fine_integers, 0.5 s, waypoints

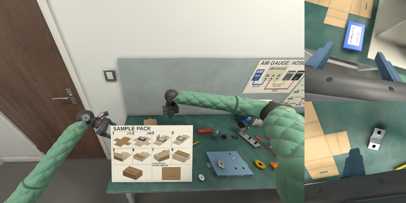R 704 -234 115, 4 -6 -100, -3 -100 5, 0. L 644 153 103, -4 -71 -70, -100 5 0, 88. Base. Camera 152 -14 649, 83 -13 -54, -15 -99 0
70414,-23431,11534,30850,-521,566,0,64391,15304,10333,17029,-17937,7131,8800,0,0,0

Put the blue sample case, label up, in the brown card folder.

70291,-23401,7494,30697,-1083,12,37,64298,11501,7101,17006,-18076,6973,8800,18,-12,1
